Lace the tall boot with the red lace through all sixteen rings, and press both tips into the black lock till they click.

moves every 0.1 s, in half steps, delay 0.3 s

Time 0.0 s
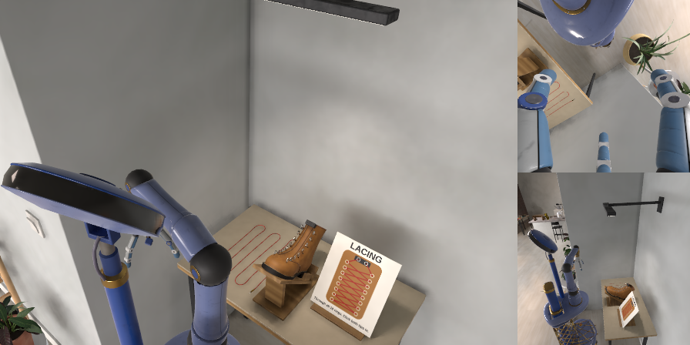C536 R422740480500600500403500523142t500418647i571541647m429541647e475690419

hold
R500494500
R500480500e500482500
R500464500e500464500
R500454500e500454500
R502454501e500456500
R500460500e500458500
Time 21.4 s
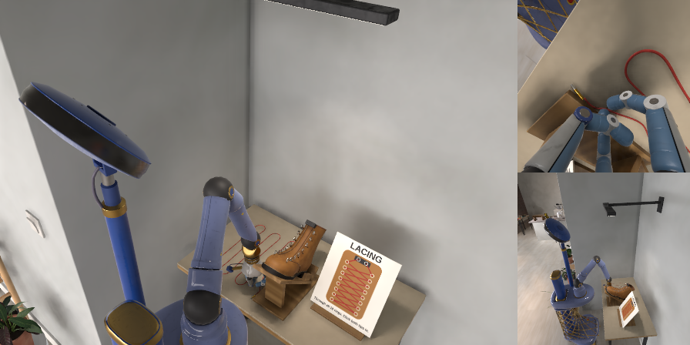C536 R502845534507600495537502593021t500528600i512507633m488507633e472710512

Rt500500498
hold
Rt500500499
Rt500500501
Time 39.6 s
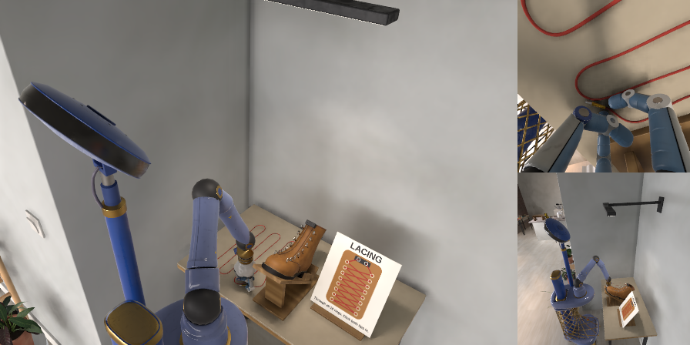C536 R493849539500600501600500494025t500527599i515508632m485509632e462715517

hold
Rt500499499
Rt500500499
R498500499
R495500498t500501501
R492500499t500501502
R494500499
R496500500
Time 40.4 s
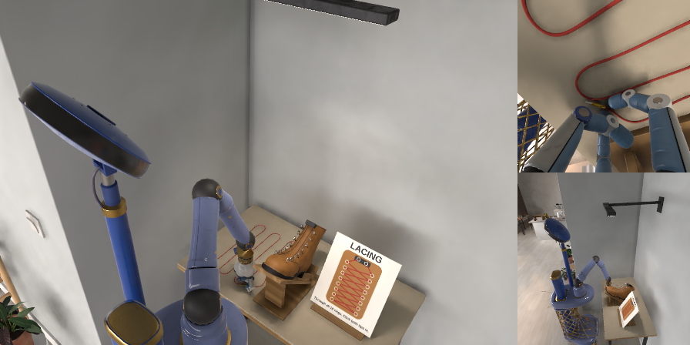C536 R493849539500600501600500494025t500527597i515508632m485509633e462715517

Rt500499499
hold
hold
Rt500500499
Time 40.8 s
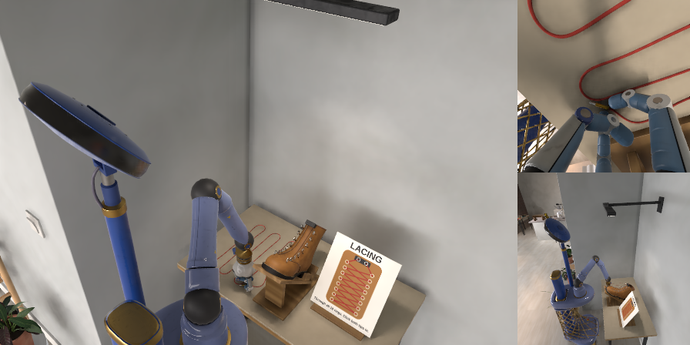C536 R491849539500600501600500494025t500528599i515508632m485509633e461714517

hold
Rt500501500
Rt500500501
Rt500500502
Rt500500502
Ri496498501m503498501
Rt500500498
Rt500499499m503498501
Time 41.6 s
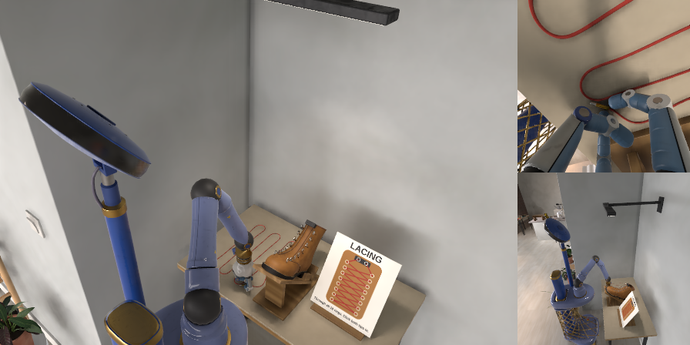C536 R491849539500600501600500494025t500527599i515508632m485509633e461714517

Rt500499499i496499501m504498501
Rt500499499i496499501m503498501
Rt500500499i496499500m503498500
Ri496498499m504497500
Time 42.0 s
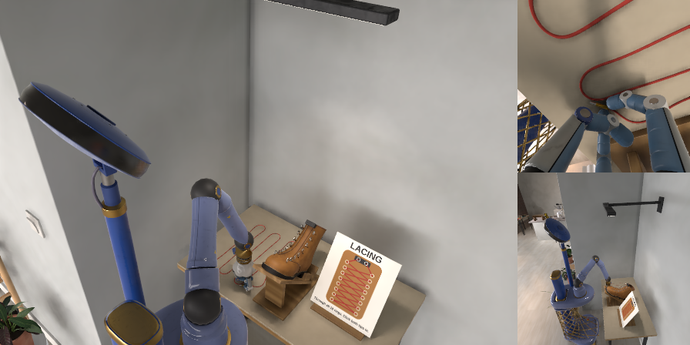C536 R491849539500600501600500494020t500527598i511506633m488507633e461714516

Rt500501501
Rt500501502i498499500m503499500
hold
hold
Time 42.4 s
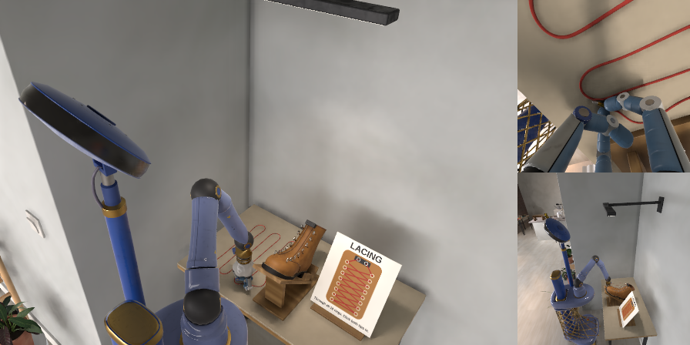C536 R491849539500600501600500494014t500527597i508505633m491504634e461714516

Rt500499501i499500500m501500500
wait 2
Ri499499500
hold
Rt500500499
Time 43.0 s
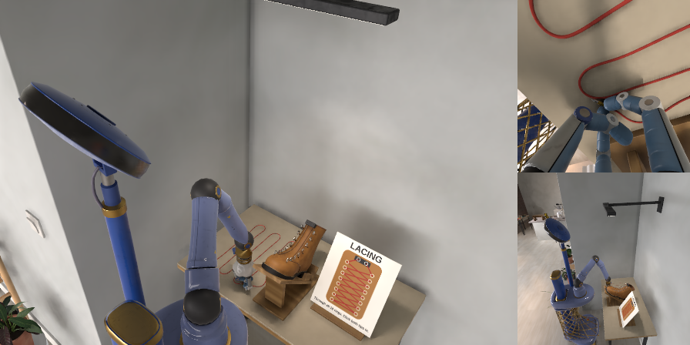C536 R491849539500600501600500494014t500527600i508505634m492504634e461714516

hold
hold
Rt500501499
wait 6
Rt500499501i501501500m499501500
Ri502501501m498501501
Rt500499500m498502501
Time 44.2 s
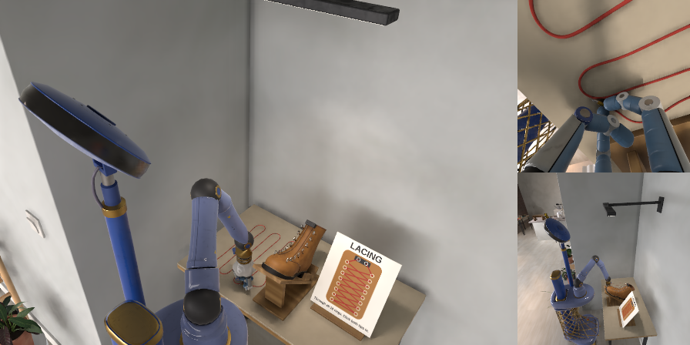C536 R491849539500600501600500494015t500528598i508504634m492504634e461714516

hold
Rt500500499
hold
Rt500499500
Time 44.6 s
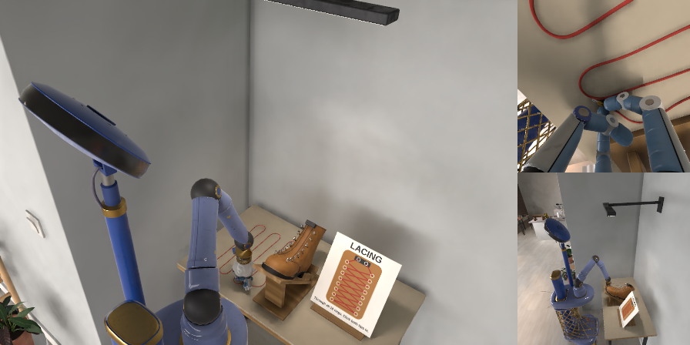C536 R491849539500600501600500494014t500526598i508505634m491505634e461714516

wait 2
R500496500
R500490500
R501486498t500501498i502501501m498501501
R501486498t500501499i502501501m498501501
Rt500501500
R499496502t500501501m500500501
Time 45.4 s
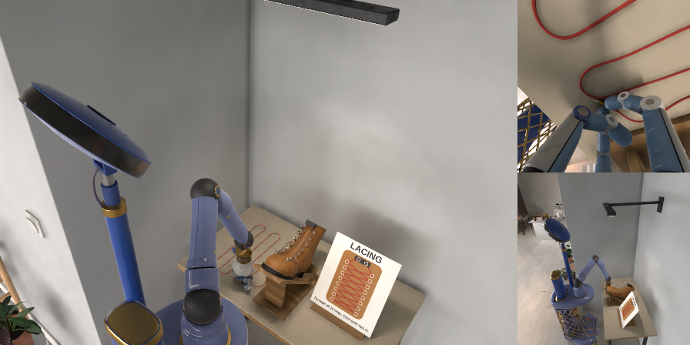C536 R491848539500600501600500494016t500526598i509505635m490506635e461713515

Ri500500501
R500500500t500499500
Rt500499500
Rm501500500
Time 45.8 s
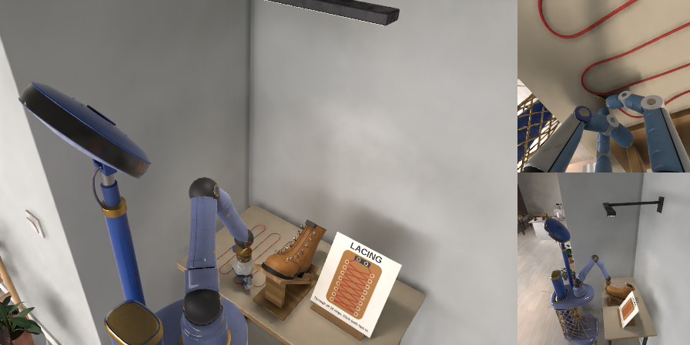C536 R491846539500600501600500494019t500527598i511506635m488506636e460712515

hold
Rt500500499
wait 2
R510492498500498500500t500486521i496498497m504498497
R516484494t500466533i501500497m499500497
R519482493500498500500t500465528i504503497m495502497
R516486494497498501500t500474516
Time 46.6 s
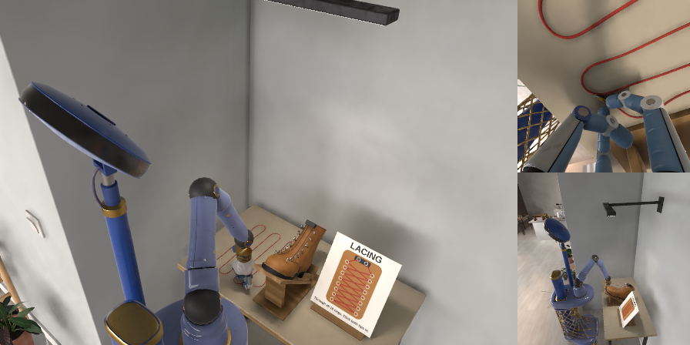C536 R492846539500600501600500494016t500524601i510506636m490506636e461712515

R509492495497498501500t500487506m497503499
Rt500491504
Ri501500500
hold
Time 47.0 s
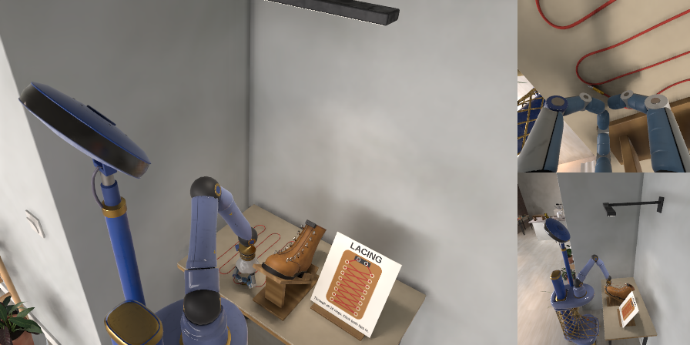C536 R495843538500600500600500496012t500489631i514508633m486508633e462710514

Rt500504504
Rt500504504
Rt500509497
Rt500510495
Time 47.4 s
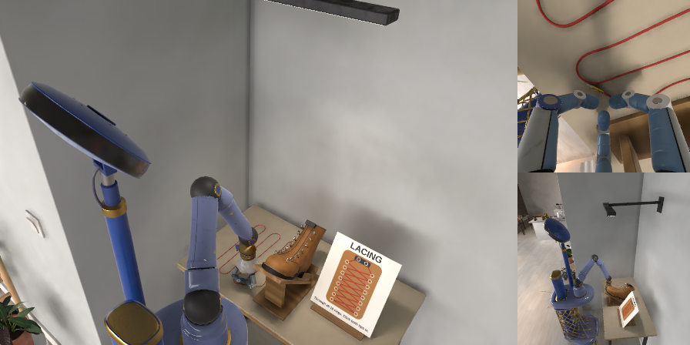C536 R495843538500600500600500496017t500484633i515508633m486508633e462710514

Rt500510495
Rt500510494
Rt500509494
Rt500509494
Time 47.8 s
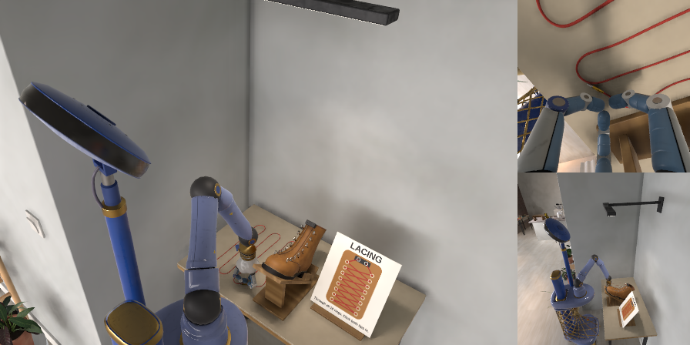C536 R495843538500600500600500496009t500496631i515508633m486508633e462710514

Rt500509493
Rt500508493
Rt500508493
Rt500508492
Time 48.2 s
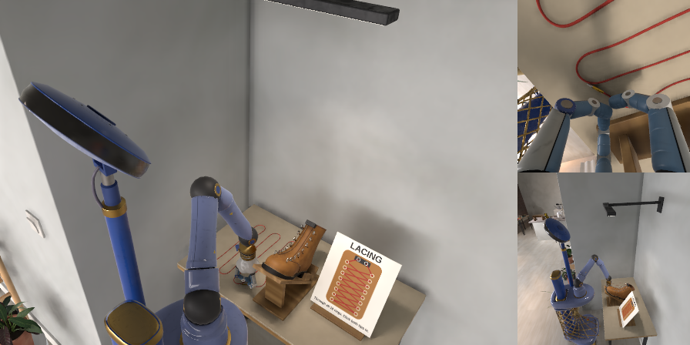C536 R495843538500600500600500496011t500507624i515508633m486508633e462710514

Rt500507492
R499502502t500507492
R494510504t500507492
R490520507500502500500t500506491
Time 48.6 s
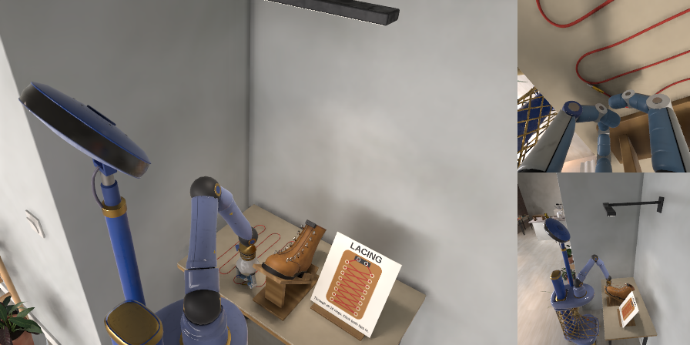C536 R495843538500600500600500496017t500517614i515508633m486508633e462710514

R488524508500504500500t500506491
R489522506t500504492
R492514503t500503495
Rt500502499
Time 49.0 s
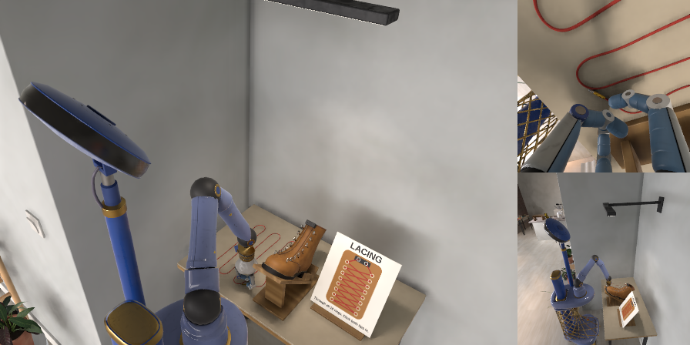C536 R493847539500600499600500494023t500525603i515508633m486508633e461713516

hold
hold
R500500500t500499499
R500502500t500499499
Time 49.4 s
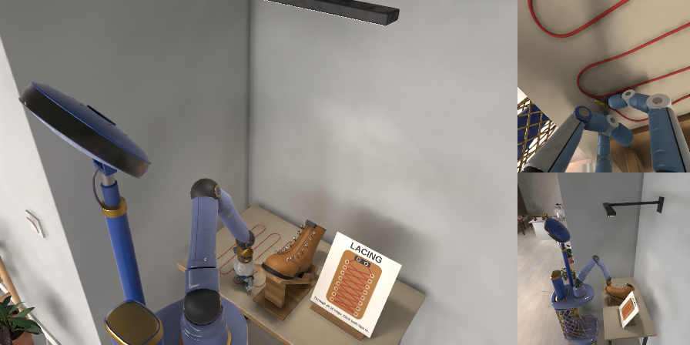C536 R492848539500600499600500494025t500528600i515508633m486508633e461714516

hold
R502502501t500500498
R502504501
R500504500t500500499
R500502500t500500501
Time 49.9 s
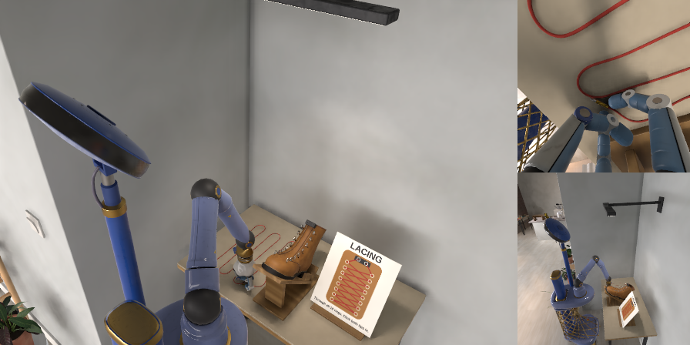C536 R492848539500600500600500494024t500527599i515508633m486508633e462715517

R500504500t500500502
hold
R500498500
Rt500500498
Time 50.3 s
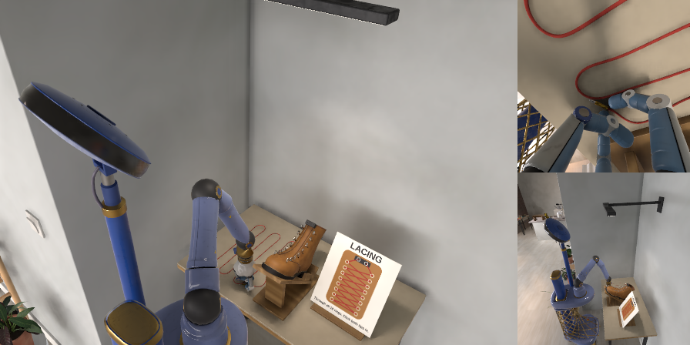C536 R492849540500600500600500494024t500527599i514508632m486508632e462715517

hold
hold
hold
hold
Rt500500501i496498501m503498501
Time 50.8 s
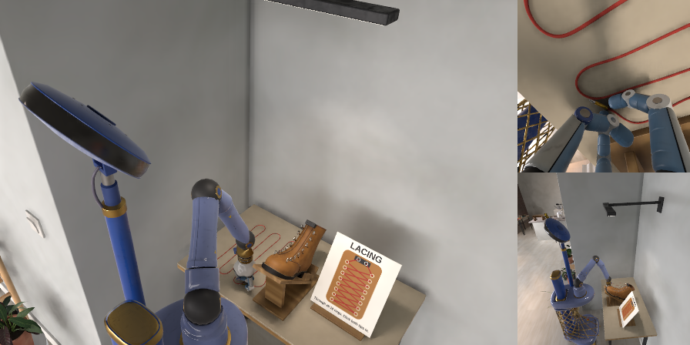C536 R492849540500600500600500494024t500527597i515508633m486508633e462715517

hold
Rt500500502m504498501
R499502497500502500500i496498501m504497499
Ri496498500m505497498
Rt500500498i496498500m505497498
R500500500t500499498i496498499m505497498
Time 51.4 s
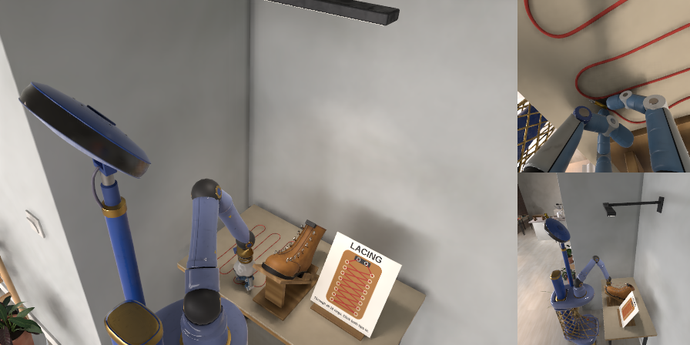C536 R492849540500600500600500494018t500527599i510506633m489506633e462715517

Ri496498499m505497498
Rm505498497
hold
Rt500501500i497500499
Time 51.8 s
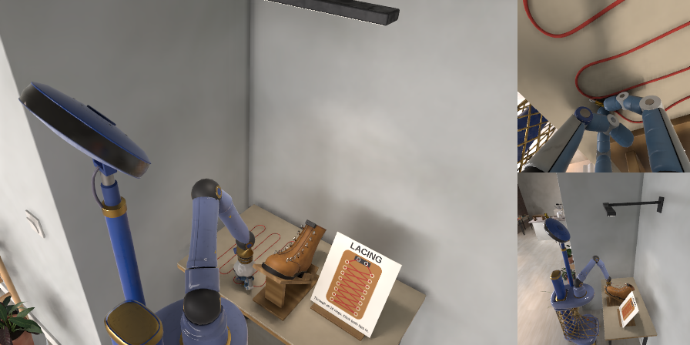C536 R492849539500600500600500493014t500527598i508504633m492504633e462715517

Rt500501501
R500498500
R500484500t500501502
R499466502500498500500
R497452503500488500500
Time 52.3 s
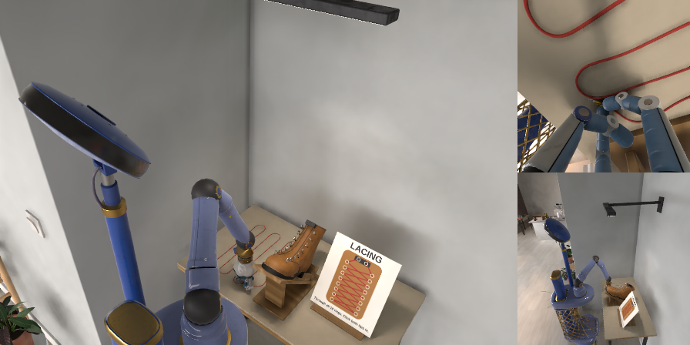C536 R492849539500600500600500493013t500527598i508503633m492503633e462715517

R495440506500476500500
R491422511500458500500
R486404516500442500500
R487394518500434500500
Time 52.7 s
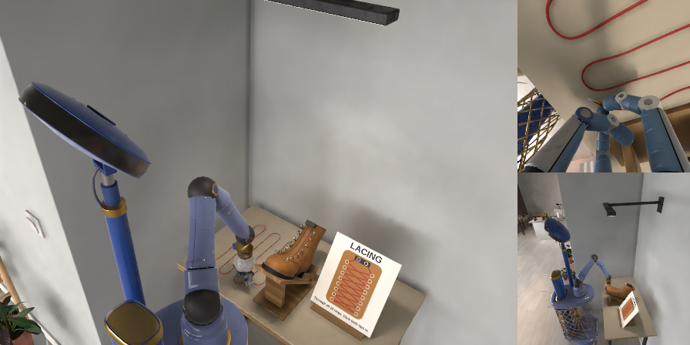C536 R492839540500600500600500502014t500528600i508503633m492503633e459708512

R491396516499432502500
R499414508496430505500
R505432504494424508500
R511444500493424510500e527484479
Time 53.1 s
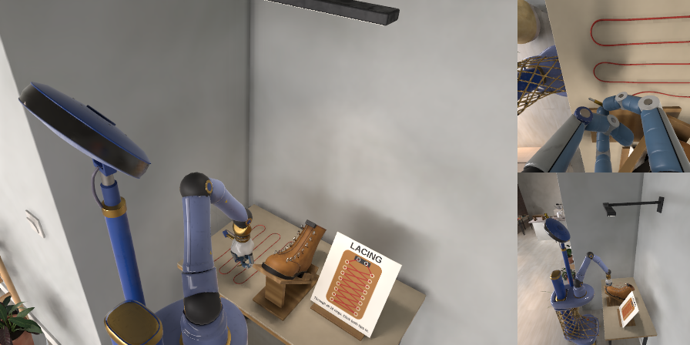C536 R489818543500600501589500546014t500528600i508503633m492503633e457696499

R512448497492424512500e524488485
R511448494492424512500e525490487
R515448496494424513500e525492487
R515448496495426515500
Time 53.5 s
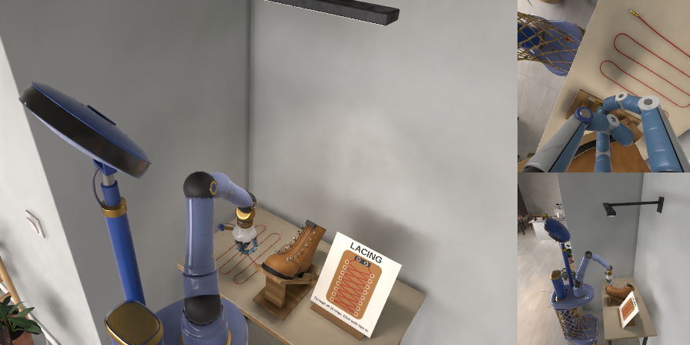C536 R491803543494600495545508589014t500528600i508503633m492503633e462691492

R513448495496426518500
R513448495500426520500
R516450494500426520500
R519456493500426520500
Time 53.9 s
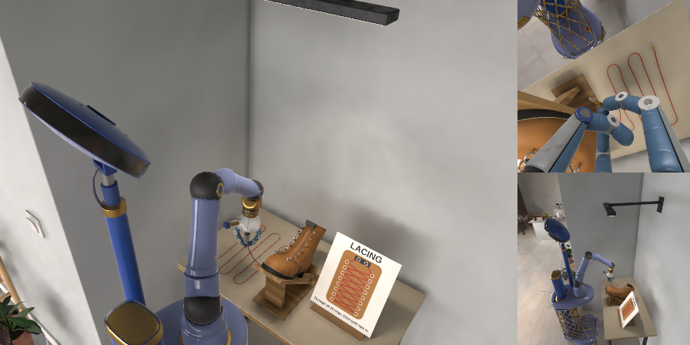C536 R494793542489599488497512599014t500528600i508503633m492503633e467689489

R526460490499428522500
R547470479491440531500
R567480469481452537500
R575494464477466536500
